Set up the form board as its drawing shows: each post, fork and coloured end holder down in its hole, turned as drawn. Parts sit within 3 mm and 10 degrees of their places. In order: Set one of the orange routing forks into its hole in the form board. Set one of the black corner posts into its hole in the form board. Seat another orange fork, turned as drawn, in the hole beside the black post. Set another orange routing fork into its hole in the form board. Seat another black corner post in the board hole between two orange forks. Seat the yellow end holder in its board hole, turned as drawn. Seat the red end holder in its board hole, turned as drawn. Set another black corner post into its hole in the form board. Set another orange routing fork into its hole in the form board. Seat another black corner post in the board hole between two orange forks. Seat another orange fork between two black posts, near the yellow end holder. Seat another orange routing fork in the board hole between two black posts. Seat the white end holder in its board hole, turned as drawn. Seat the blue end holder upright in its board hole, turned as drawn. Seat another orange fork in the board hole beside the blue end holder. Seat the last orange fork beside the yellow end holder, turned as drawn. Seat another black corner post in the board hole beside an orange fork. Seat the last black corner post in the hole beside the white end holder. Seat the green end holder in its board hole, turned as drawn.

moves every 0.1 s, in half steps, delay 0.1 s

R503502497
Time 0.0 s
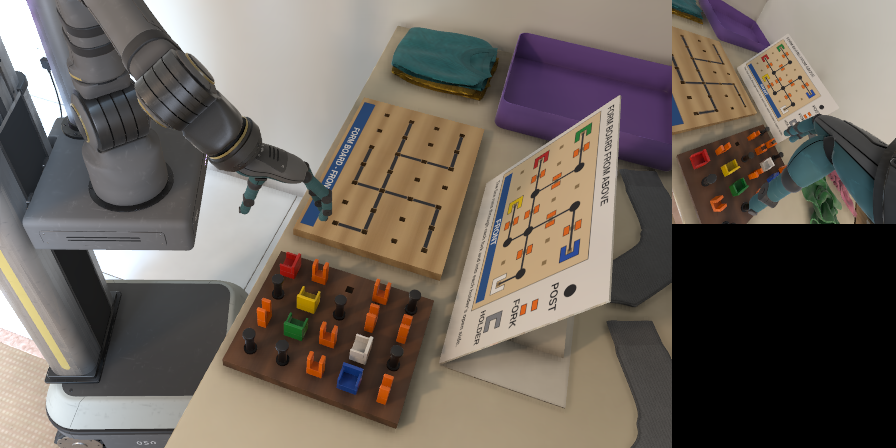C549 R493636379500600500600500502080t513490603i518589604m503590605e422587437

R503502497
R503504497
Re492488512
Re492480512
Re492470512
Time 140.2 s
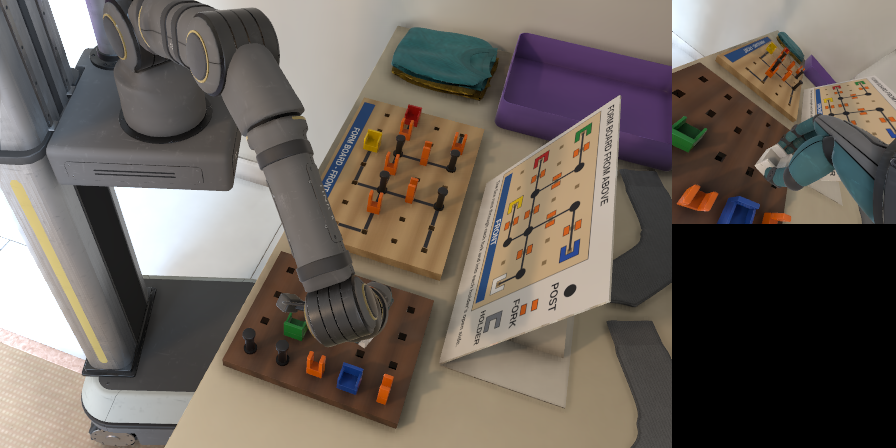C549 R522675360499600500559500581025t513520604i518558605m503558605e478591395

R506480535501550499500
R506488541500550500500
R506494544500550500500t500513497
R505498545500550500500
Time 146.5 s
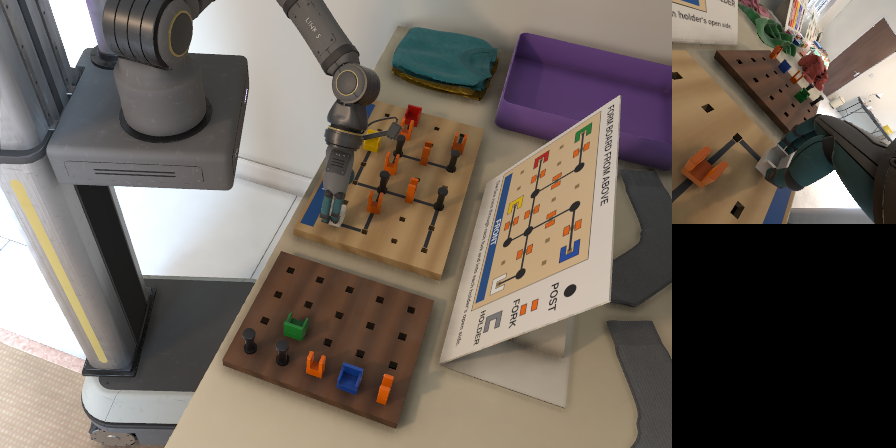C549 R513687424500600500468500405025t511520604i517558605m503558605e471610501

Re489512506
R500508497t502510498i500494499m500496499
Rt501503500i500498500m500499500
Rt500499500i500501500m500501500
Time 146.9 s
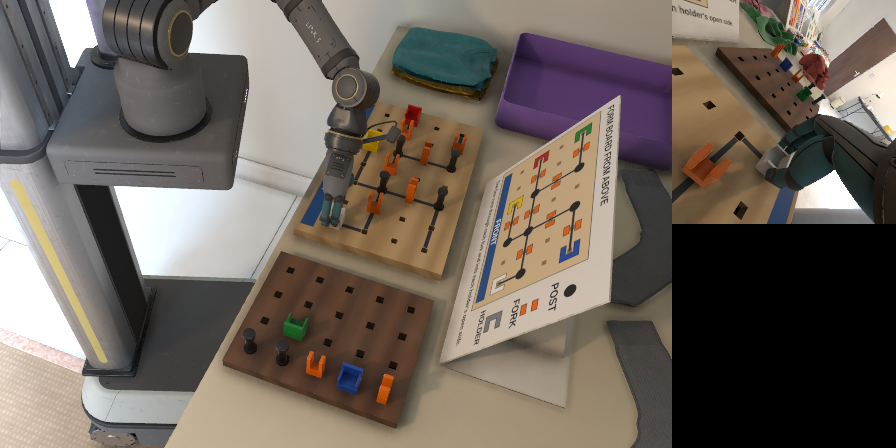C549 R513688424500600500468500405025t511520604i517558605m503558605e471611501

Ri500501500m500501500
Rt500498500i500502500m500502500
R501502499t500498500i500502500m500503500
Rt500495500i500505500m500506500
hold
Rt501497500
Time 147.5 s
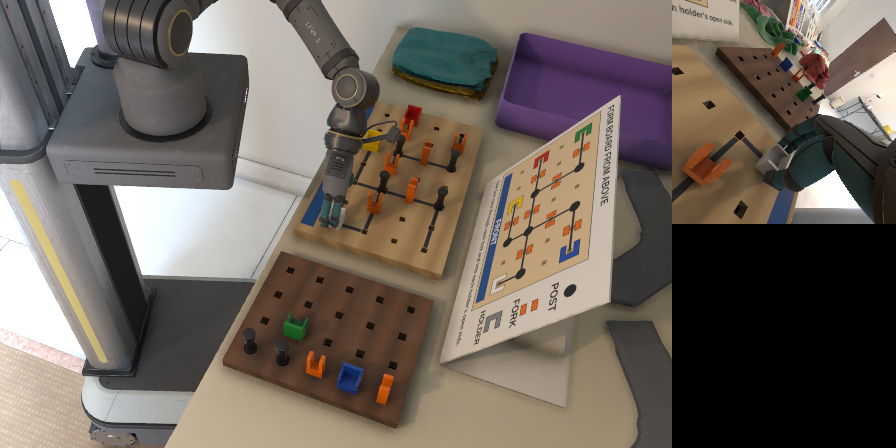C549 R513688424500600500468500405032t512517605i517561605m503562606e471611502

hold
hold
hold
R500474497
R501446490t500501500m500499500
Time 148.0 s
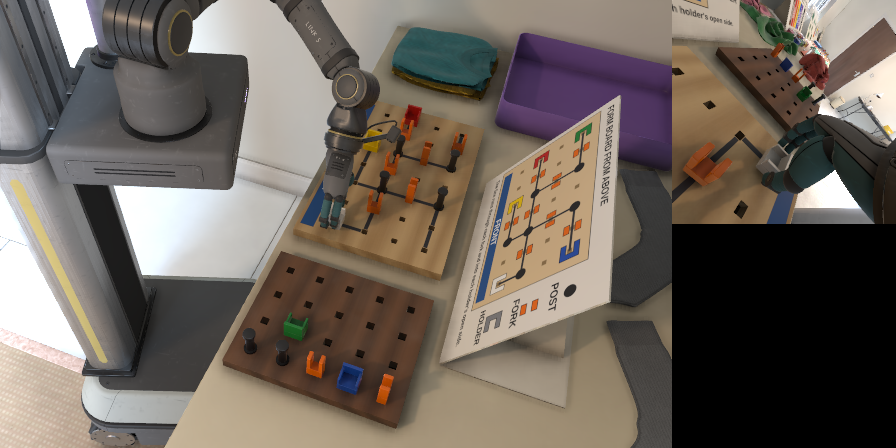C549 R513688424500600500468500405039t512514604i517565605m503565606e471611502

R503426462t501506500i500497500m501498500
R506428426t500502500i500498500e525470482
R508450388t500505499i500497499m500498499e558486464
R512474367t500498500i501500500m500499500e580496446
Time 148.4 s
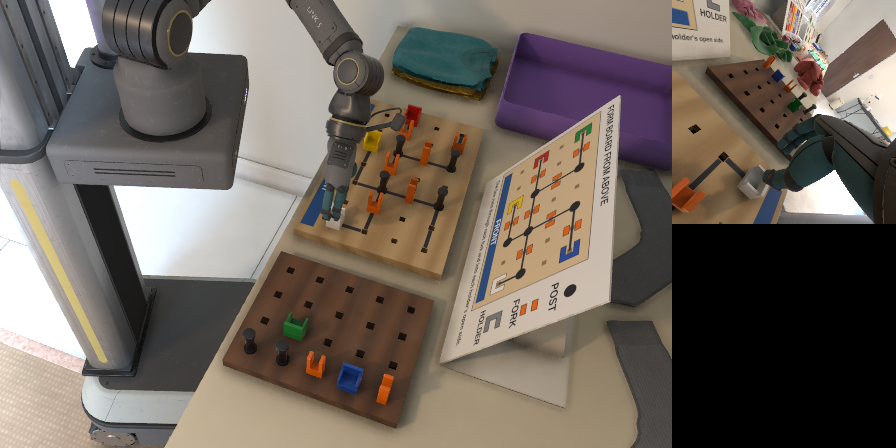C549 R513677417500600500468500405033t513517605i517563605m504564606e472606500

R511492355500502500500t500498500e592498427
R510500351
R510502351
R511504350
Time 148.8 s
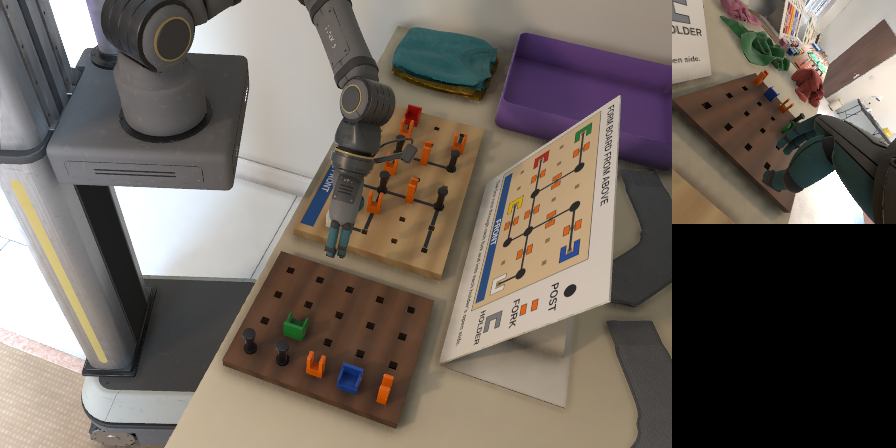C549 R515675394500600501467500406034t513516604i518563605m504563605e488604488

R511504350
R511506350e557512389
R511508352
R511510358499502499500
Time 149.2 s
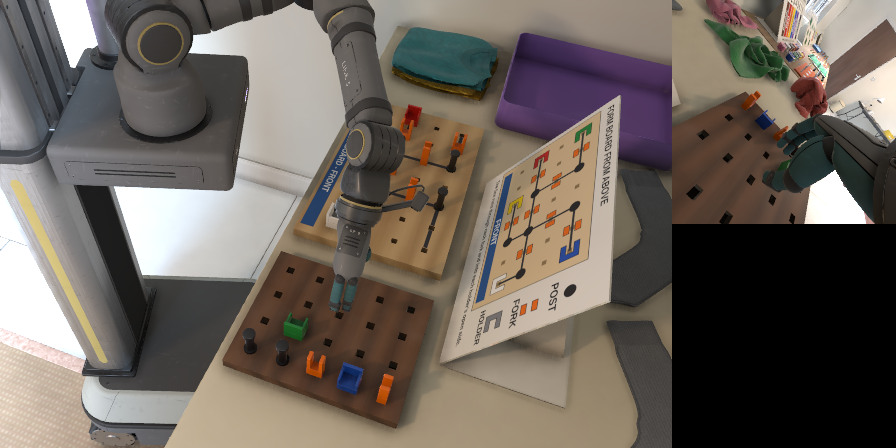C549 R516675370500600501467500406035t513516604i518563605m504563605e501604468

R511514376
R507518401
R506520432
R505520456
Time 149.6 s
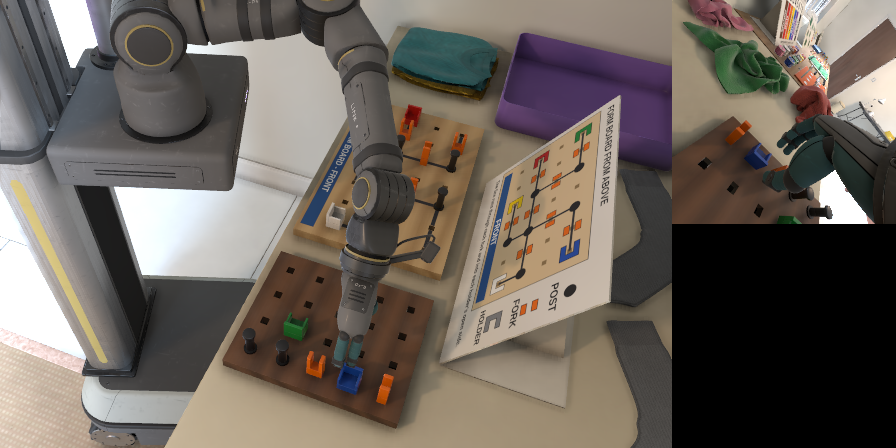C549 R517676351500600500466500406035t513516604i518563605m504563605e506607448

R505516477500500500500
R502510489
hold
hold
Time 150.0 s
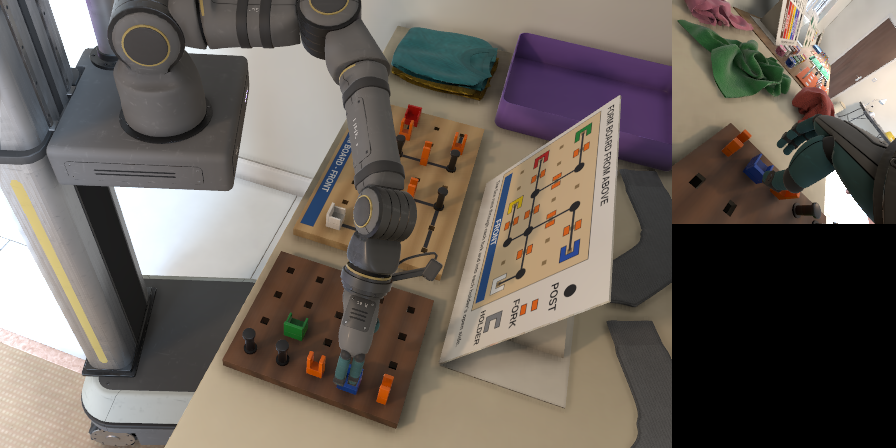C549 R518678347500600500466500406035t513516604i518563605m504563605e506609443

hold
R500518497
R499536499
R499554499e502528510
R500562497
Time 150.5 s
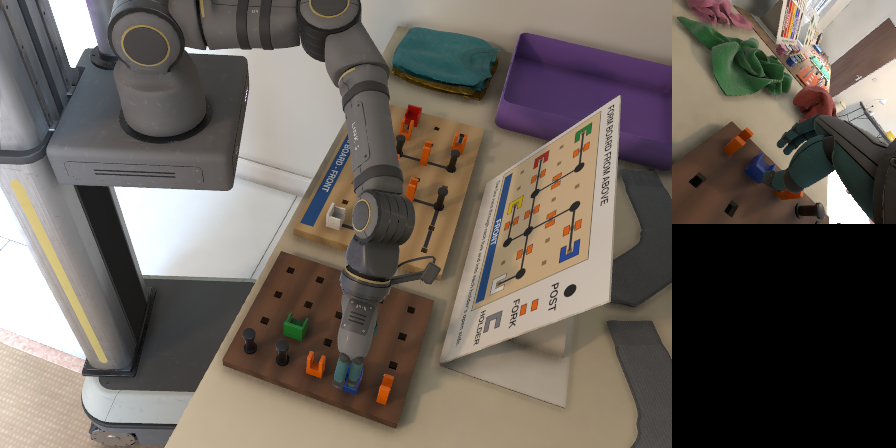C549 R517681347500600500466500406035t513516604i518563605m504563605e506610443

R500558497
R500548497t500503500i500497500m500497500
R501536499t500505500i500495500m500495500
R501524499m500495500
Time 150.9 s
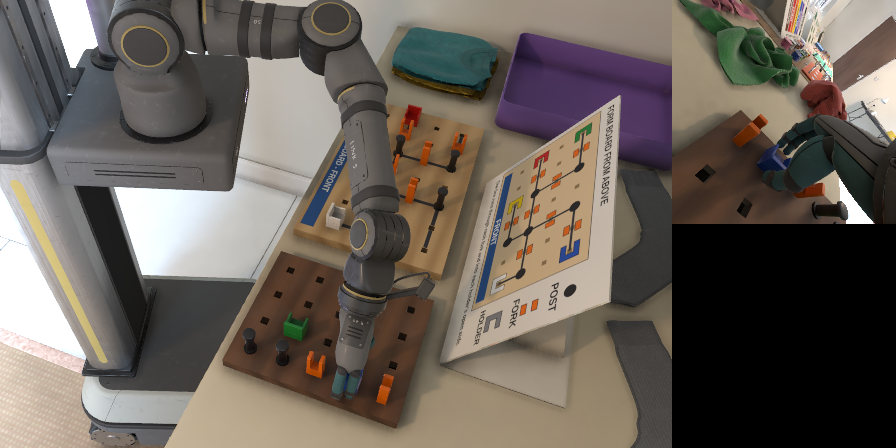C549 R517690347500600500466500406033t513516604i518562605m504562605e506615442

Rt500504500i500495500m500494500
R500508497t500504500i500495500m500494500
Rt500504500i500495500m500494500
Rt500501500i499499500m500499500
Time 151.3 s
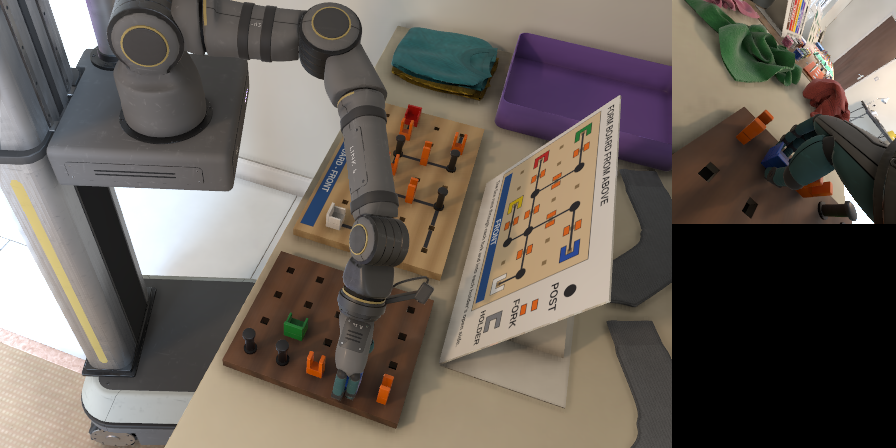C549 R517692347500600500466500406023t513520605i518556606m504556606e506617441

Rt500507499i499497499m500498499
R501500499t501513497i499494498m500497498
R501480499t501514496i500492498m500496498
R501458499500496500500t501515496i500490498m500494498
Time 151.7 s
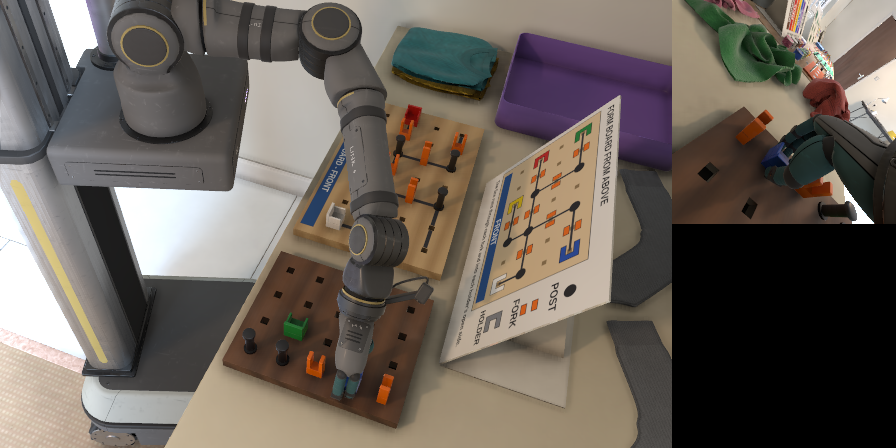C549 R517691347500600500466500406022t513521605i517556605m504556606e506617441

R500446497500484500500i500490497
R500446497500468500500m500493498
R501452499500456500500e491418516
R504454504500452500500
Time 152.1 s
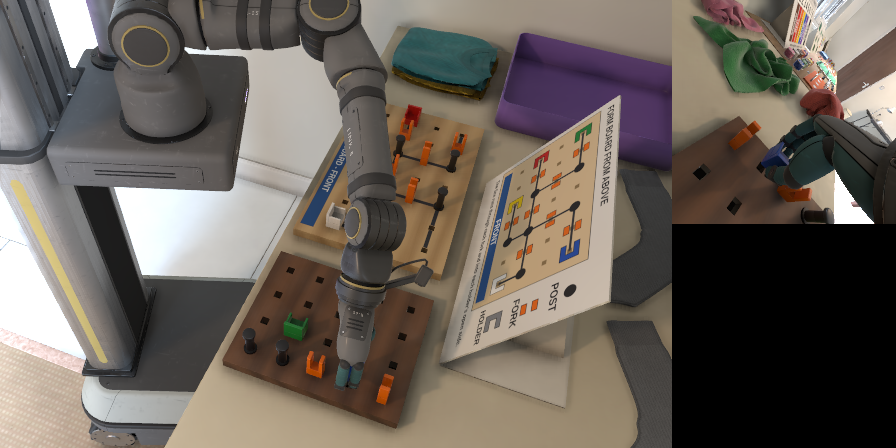C549 R517683347500600500476500403021t513522604i518555605m503555606e506610442

R509460514500450500500
R514466524500450500500
R517474532500450500500
R520482537500450500500
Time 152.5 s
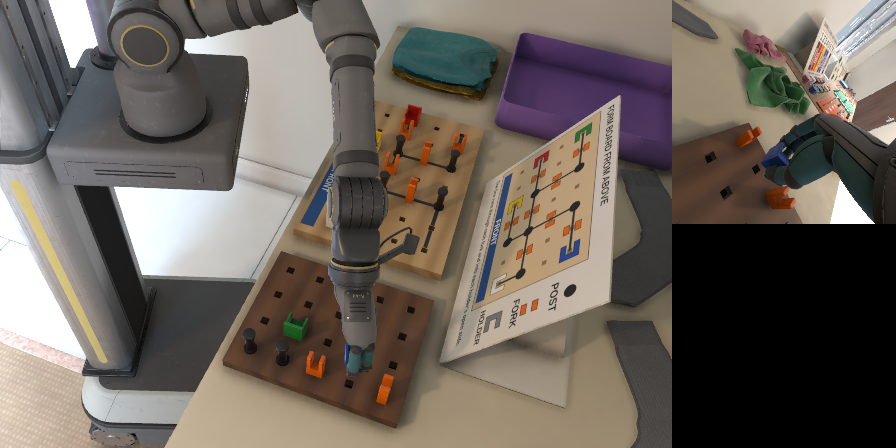C549 R519676350500600500504500400021t513522605i518555605m503555606e503594441

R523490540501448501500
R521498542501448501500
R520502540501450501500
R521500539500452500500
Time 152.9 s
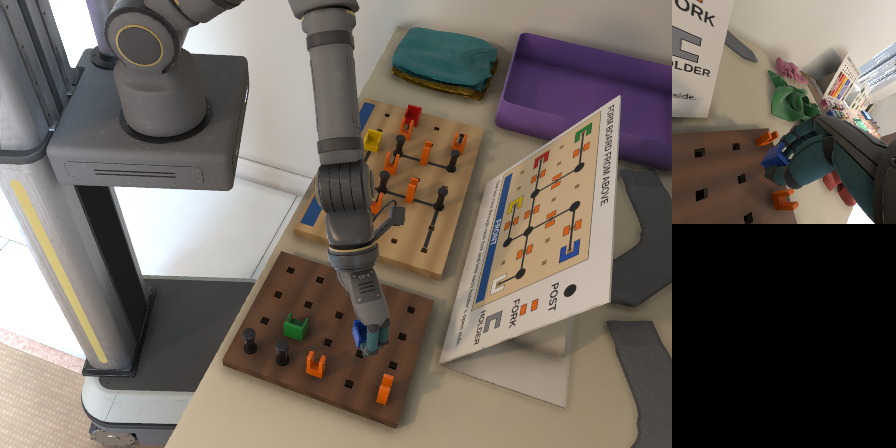C549 R522674357500600501532501405021t513522605i518555605m503555606e494577435

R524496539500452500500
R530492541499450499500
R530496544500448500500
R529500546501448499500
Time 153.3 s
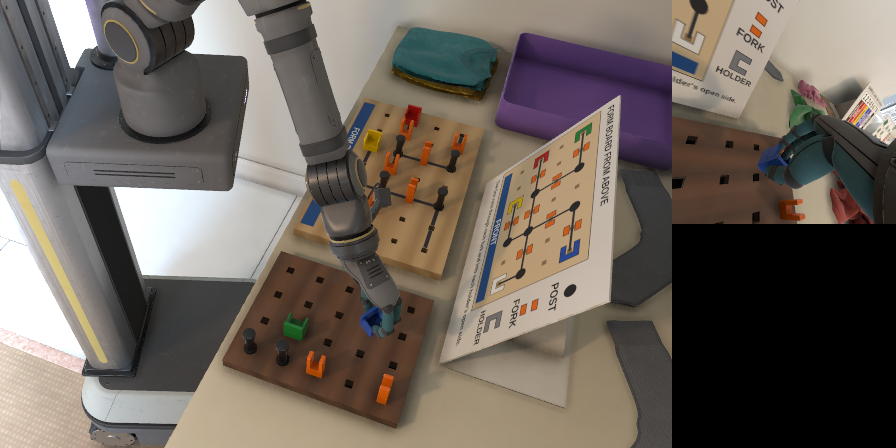C549 R526674363499600500556500417010t513528603i518550604m503552604e477567418

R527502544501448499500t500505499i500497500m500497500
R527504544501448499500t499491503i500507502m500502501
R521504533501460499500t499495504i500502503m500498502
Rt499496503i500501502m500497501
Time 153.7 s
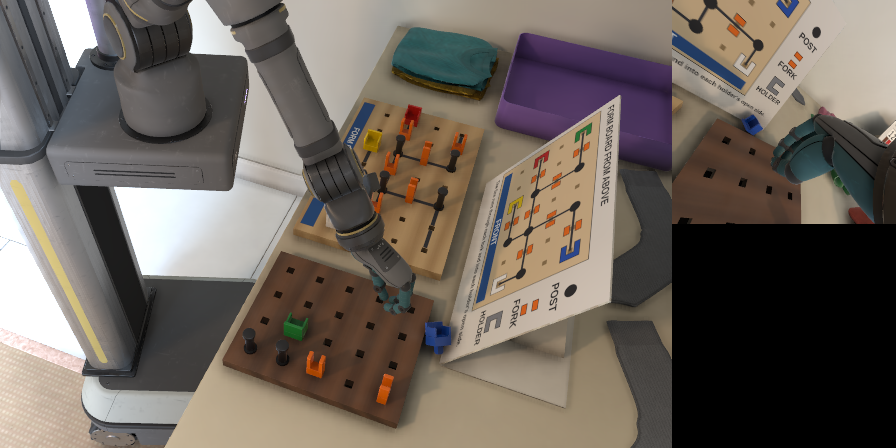C549 R530673371500600499578500437004t513532603i518549604m503549604e468566410

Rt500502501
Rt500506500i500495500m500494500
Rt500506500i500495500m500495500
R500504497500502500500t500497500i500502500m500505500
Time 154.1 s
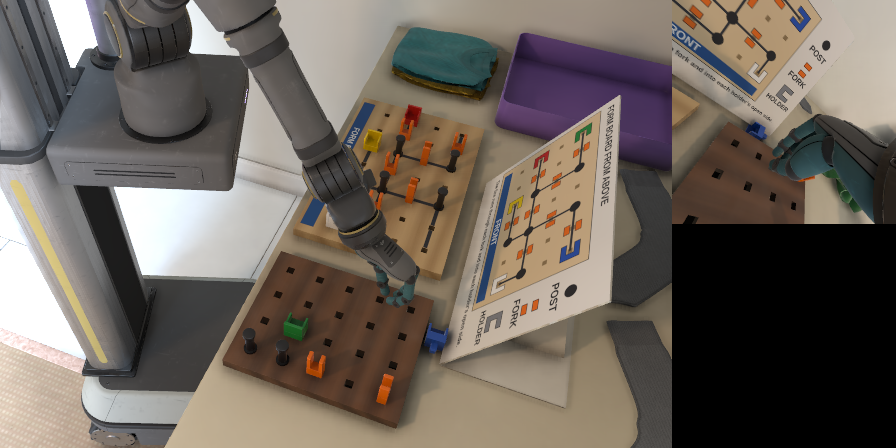C549 R531673373500600500582500442001t513533605i518547606m503545606e466566407

R504502496501514499500t500489500i500509500m500512500
R508502494501526496500t500486500i500513500m500513500
R514502494501536493500t500490500i500510500m500510500
R518504492502540491500
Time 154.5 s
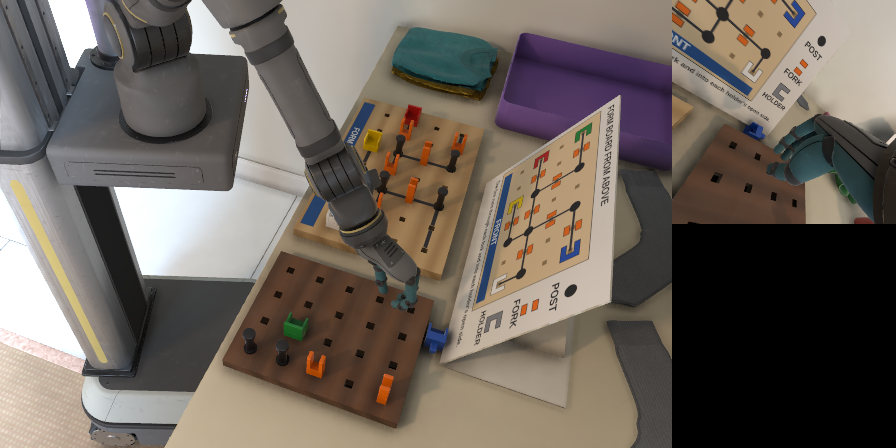C549 R532673372501600500577499436018t513524605i518555606m503554605e467566409

R519504491502542491500
R522504491501542493500
R527502492501542493500
R529502492501542493500
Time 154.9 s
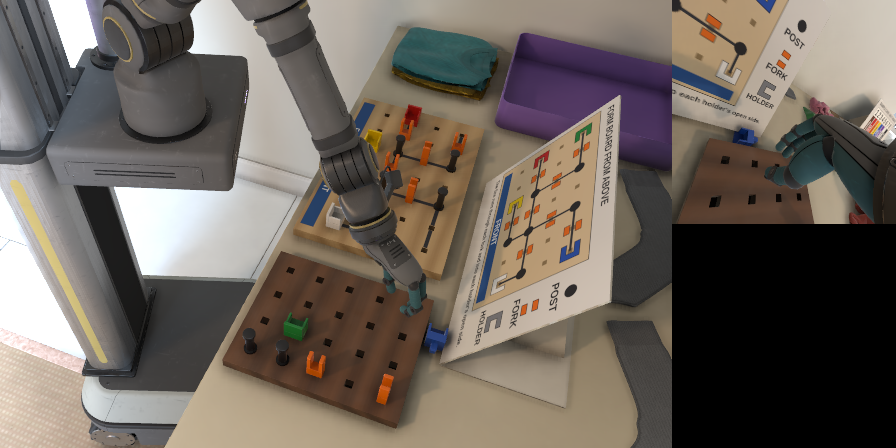C549 R535673371506600500559497420024t513521605i518558605m503558605e474566414

R532504489500542492500
R535504486498542493500
R538506486498542493500
R539506487498542493500
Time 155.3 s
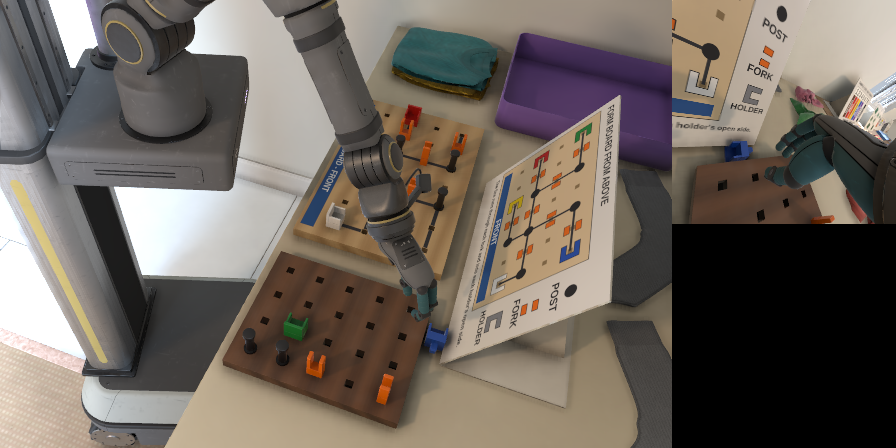C549 R540673369511599498539494408024t513521605i518558605m503558605e481569420

R541510489500542492500
R539512490500542492500
R535516492498542493500
R529520492497540492500
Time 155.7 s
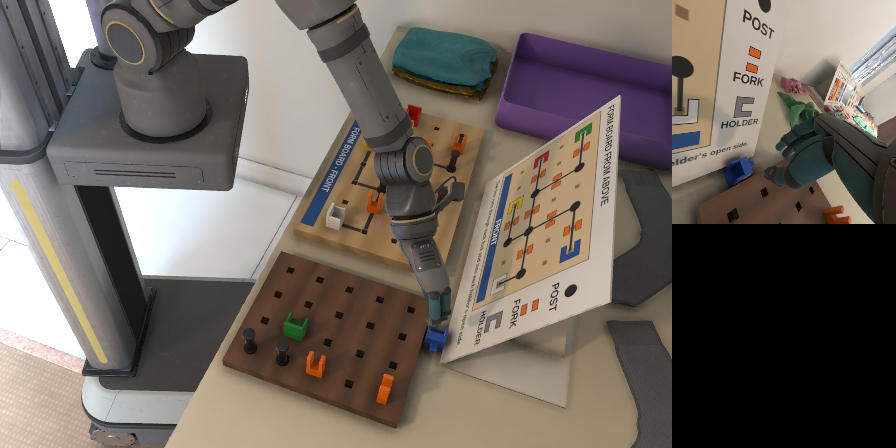C549 R547675368514599495515493401024t513521605i518558605m503558605e486574420

R524522492495540493500
R520524494495540493500
R513524495495542493500
R508522497495542493500
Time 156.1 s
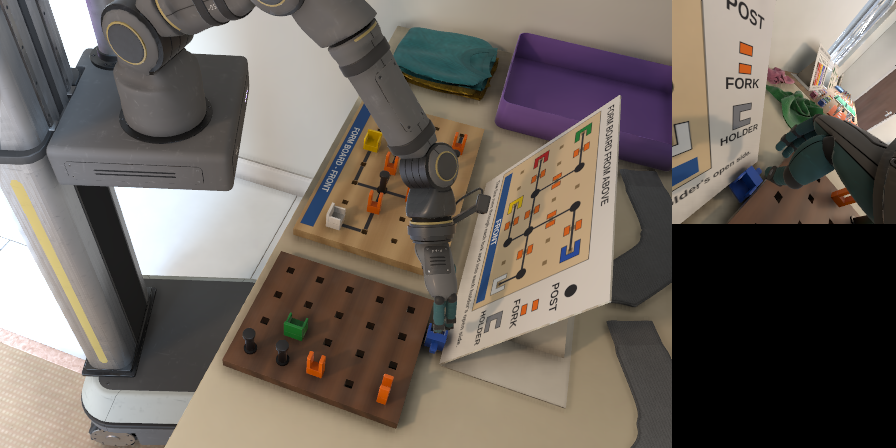C549 R551678367516598489492490401024t513521605i518558605m503558605e491580420

R504524498494538495500
R503524500496532496500
R501526499497520497500
R501526499
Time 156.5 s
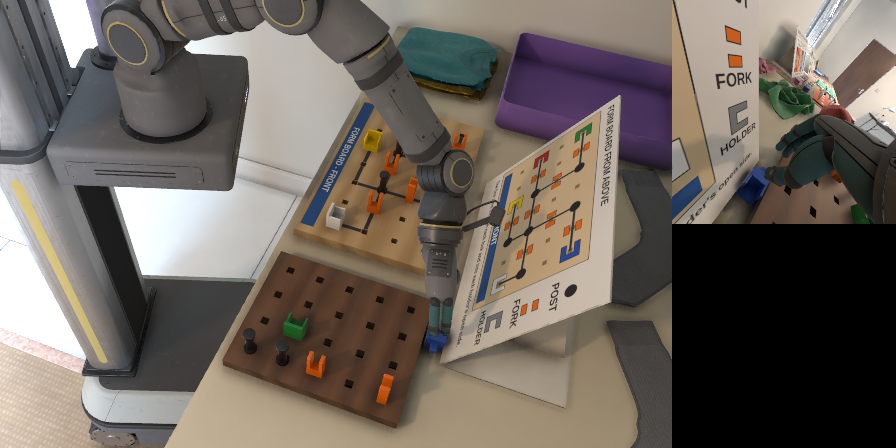C549 R551681366516597483471488405024t513521605i518558605m503558605e495586421

hold
hold
R501504499500500500500
hold
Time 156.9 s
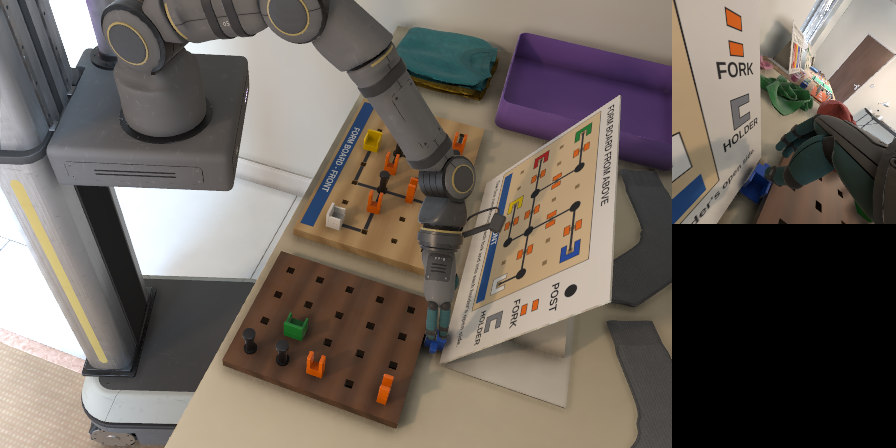C549 R551684366516597482468488406024t513521605i518558605m503558605e497589421

hold
R500504497
R500508497500502500500
R499512499
R499516499
R499518499
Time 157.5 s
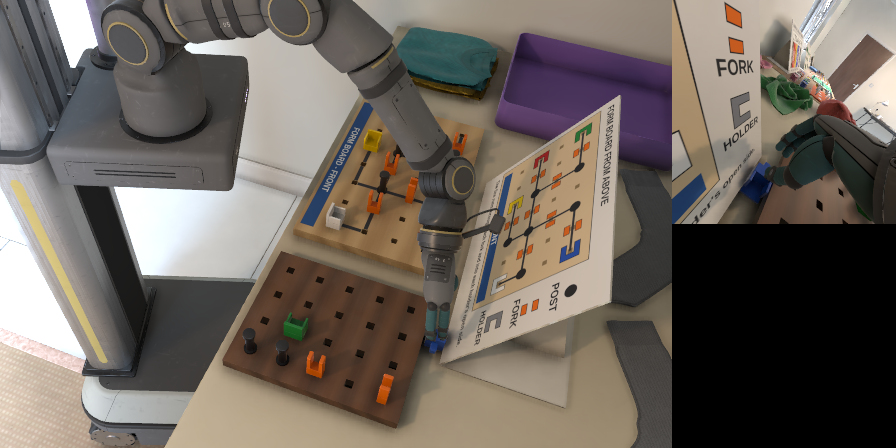C549 R551684367516597482467488406024t513521605i518558605m503558605e497590421

R500520497
R501518499
R501518499
R501518499
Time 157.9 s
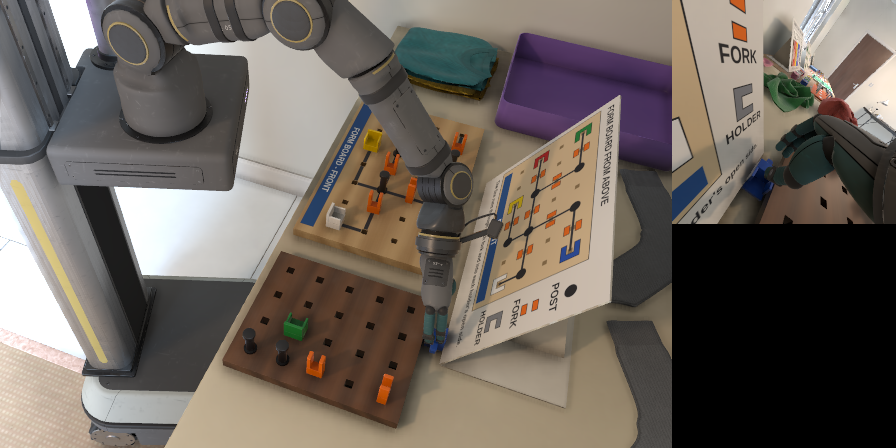C549 R551687367516597482467488406024t513521605i518558605m503558605e498591420

R501518499
R501518499
R501518499
R500518497
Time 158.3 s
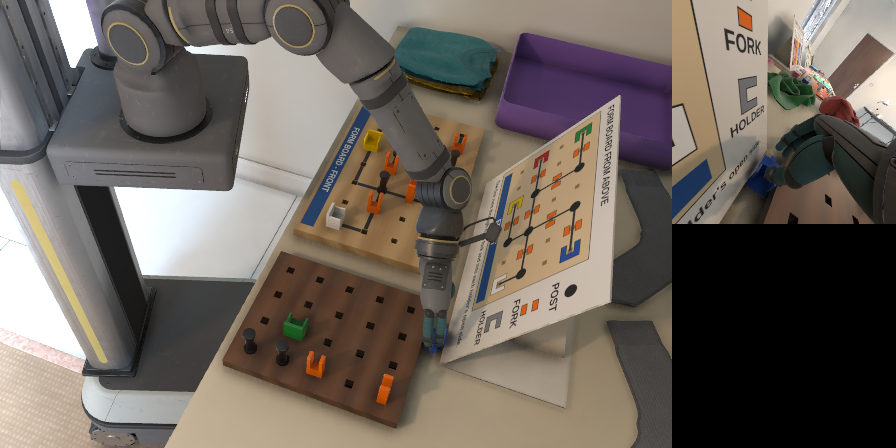C549 R551689367516597482467488406024t513521605i518558605m503558605e498593420

R500518497
R500518497
R501516499
R501514499
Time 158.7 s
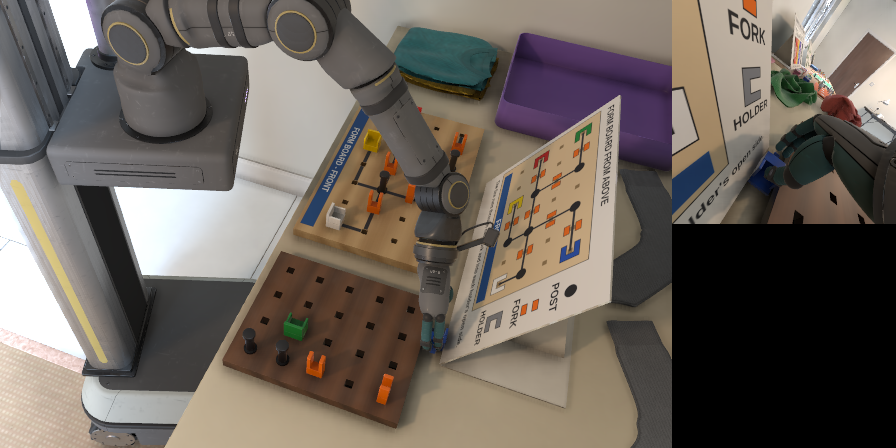C549 R551692367516597482467488406024t513521605i518558605m503558605e499595420

R501512499
hold
hold
hold
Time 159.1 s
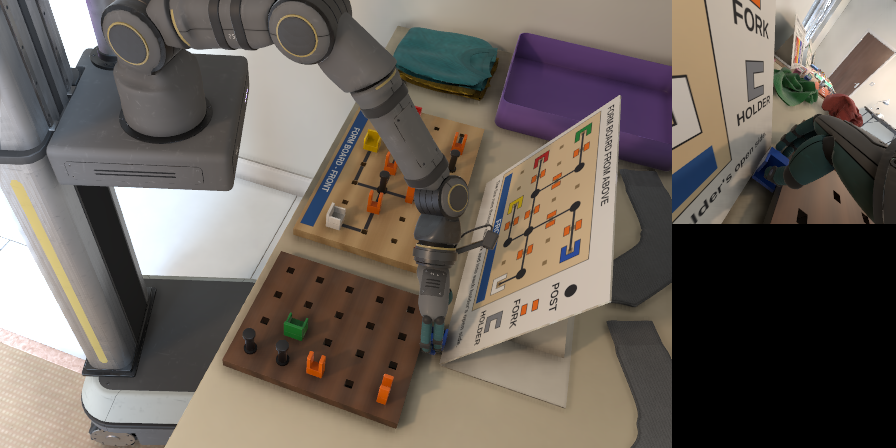C549 R551693367516597482467488406025t513521605i518558605m503558605e499596420

hold
Rt500505500i500496500m500496500
Rt500506500i500494500m500495500
Rt500506500m500495500
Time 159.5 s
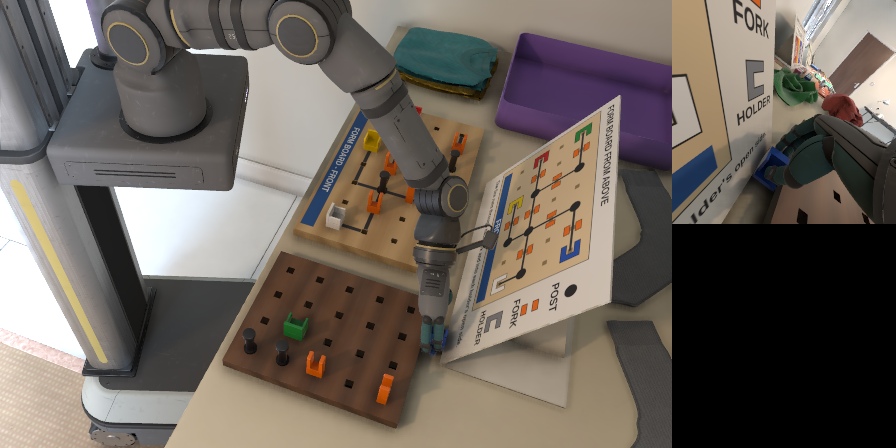C549 R551693367516597482467488406022t513523605i518557606m503557605e499596420

R501506499t500506500i500494500m500494500
Rt500505500i500494500m500495500
Rt500501500i500499500m500494500
R501502499t500500499m500493499
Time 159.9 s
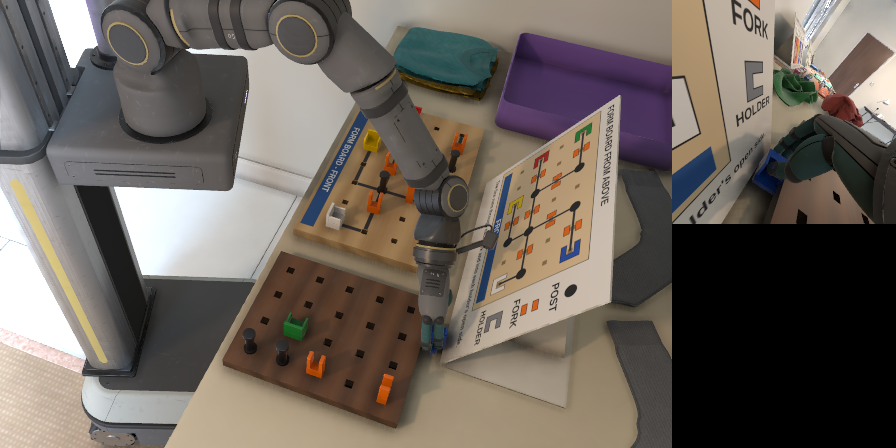C549 R551693366516597481467487406013t513527605i518552606m503554606e499596420

R501496499m500493499
R500488500t500509497i500492498m500497498
R501478499t501517495i499489497m500498498
R501468499t501522493i499487496m500497498
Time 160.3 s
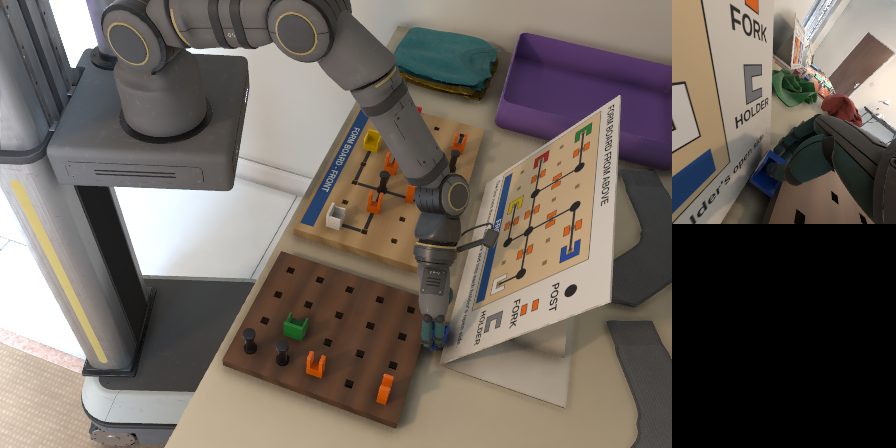C549 R551692367516597482467488406011t513526605i518550606m503550606e499596420

R501464499m501495498
R500474497t502518493
Rt502517494i500486495m501494497
hold
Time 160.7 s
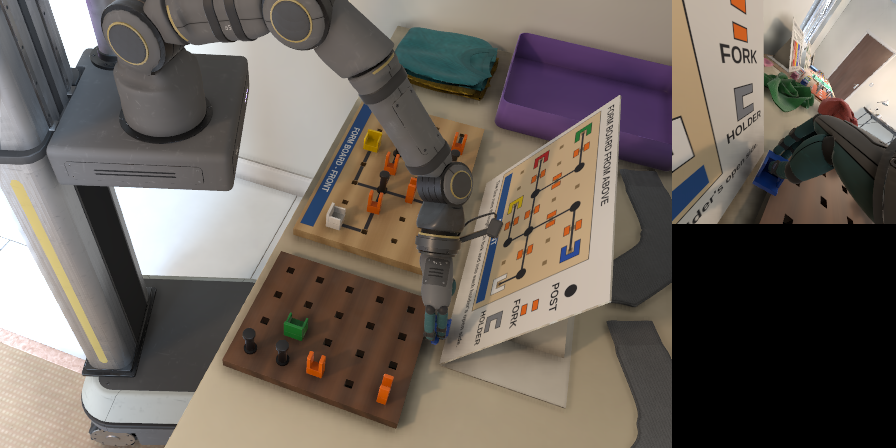C549 R551687367516597482467488406009t512529604i517551606m504551606e498591420

hold
R501502499
hold
R497494500
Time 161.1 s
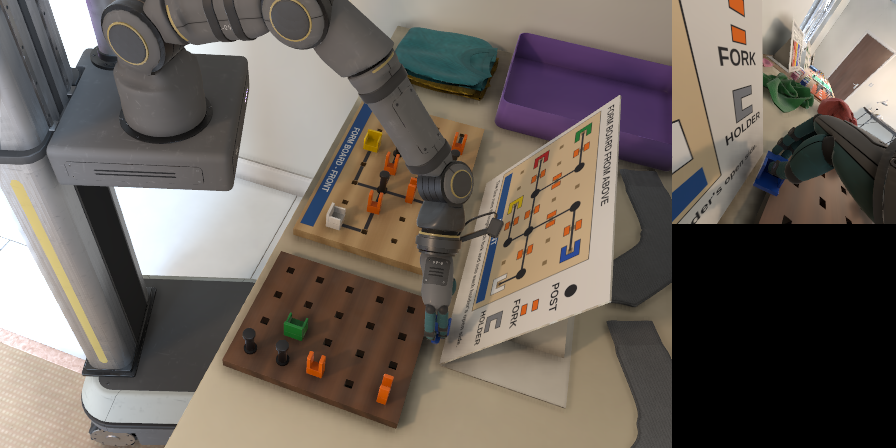C549 R551686367516597482467488406009t512528605i519550606m504551605e497591420

R492478503t503518493i498488495
R487470505500492500500
R487472505499478499500
R489484503497464497500
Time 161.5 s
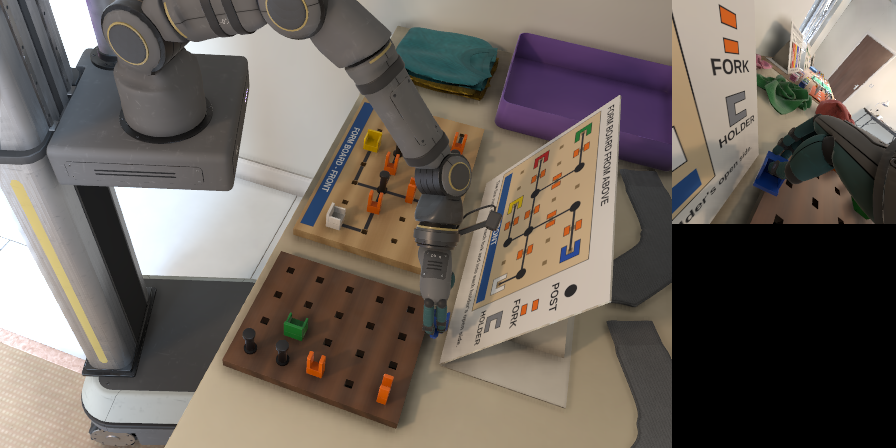C549 R550683367516597482469488406009t512528605i518550606m504551605e496588421

R489490503496458496500
R489496503496456496500t504518494
R487496505497454497500
R486498503498454496500
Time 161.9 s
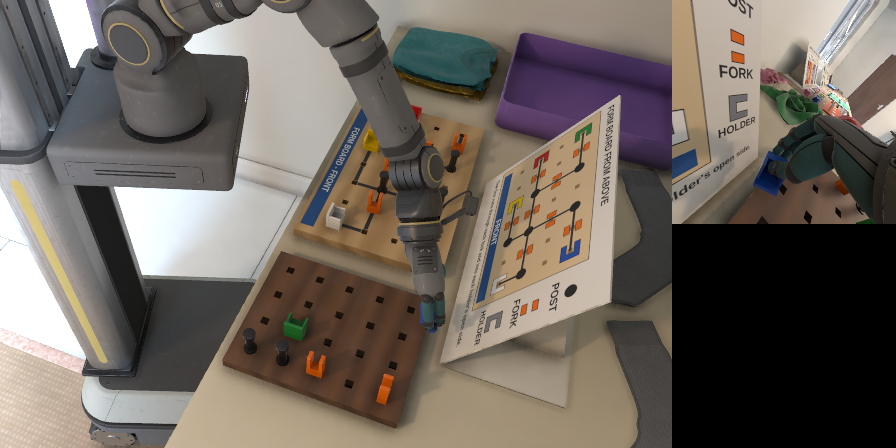C549 R548680368523596484492485401009t513528605i518550606m504551605e493581424

R486498503498454496500
R485500505498456496500
R485500505498456496500
R483500503498454496500
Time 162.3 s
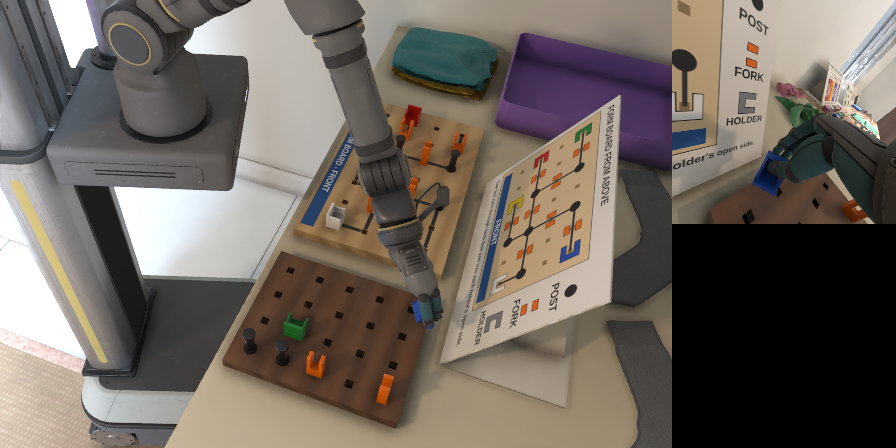C549 R546680369528595489517484403009t513528605i518550606m504551605e491577425

R485502505500454494500
R485502505498452493500
R483502506498454493500
R485504505500452494500
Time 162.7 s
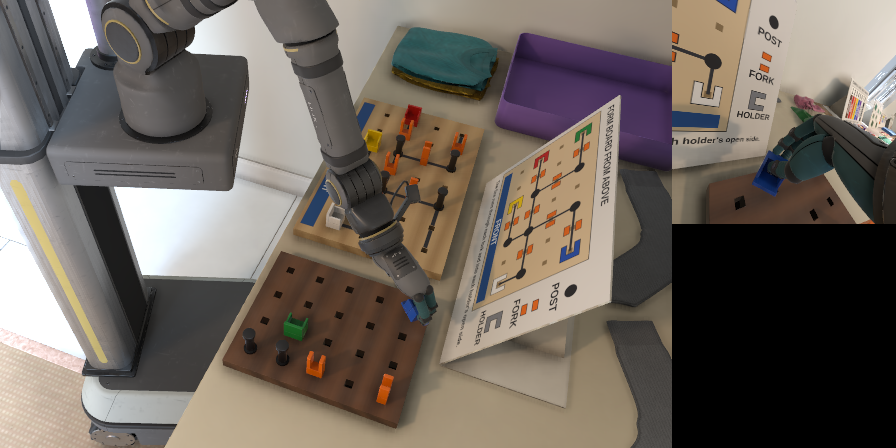C549 R543679371533594496540482410009t513528605i518550606m504551605e484574417

R486504506500454494500
R487506505500452494500
R487506505500454494500
R487508502503454494500
